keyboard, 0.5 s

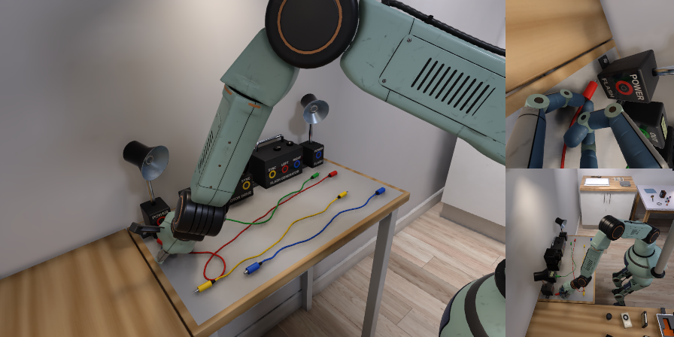R -230 481 578, -47 69 55, 43 -36 83, 12, tips 0 -17 136, -18 -11 95, -5 -1 142. Base. Camera 494, -3 46 89, 100 6 0

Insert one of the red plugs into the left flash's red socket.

> x4 thumb 0 14 -8 middle 4 -4 -3
